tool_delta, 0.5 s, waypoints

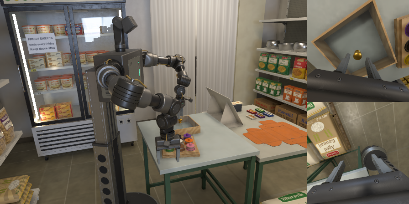R 39 609 942, 0 100 0, -99 0 -13, 80. L 174 672 1647, 0 100 0, -49 0 -87, 46. Camera 786, -2 31 95, 100 5 0

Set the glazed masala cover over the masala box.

R500500500500500500500 L499499544
